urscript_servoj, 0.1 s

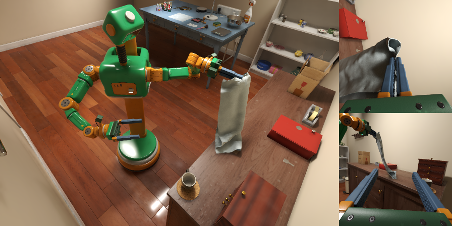R joints 70 26 -83 77 9 41 -115, 423 105 939, 6 98 20, 100 -6 0, 80. L joints 110 101 -58 119 32 -90 -48, 293 551 1131, 52 85 -6, 8 3 100, 3. Torso joints 636. Camera 908 200 1554, -69 6 -72, 4 100 5
servoj([1.2163, 0.4616, -1.4539, 1.3387, 0.1610, 0.7083, -2.0003]) # right
rq_move(0) # right
servoj([1.9126, 1.7703, -1.0182, 2.0757, 0.5572, -1.5648, -0.8436]) # left
rq_move(245) # left
set_torso([0.636])

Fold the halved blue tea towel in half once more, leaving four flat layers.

servoj([1.9404, 1.7540, -0.9396, 2.1599, 0.5755, -1.7093, -0.8654]) # left
rq_move(254) # left
